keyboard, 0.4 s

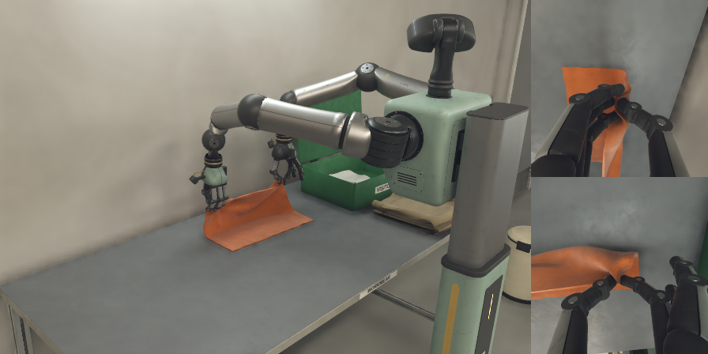R 75 671 1849, -1 100 0, 79 0 61, 2, tips 0 -13 144, 23 78 145, 0 7 143, -23 78 145. L -167 696 1647, -3 100 3, -68 -4 73, 2, tips 0 6 143, 23 -2 144, 0 -14 148, -23 -4 144. Base. Camera 814, 1 34 94, 100 -2 0

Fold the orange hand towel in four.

R> a14 r2 w18 q2 x2 L> a14 r1 w18 k1 e1 l1 x2
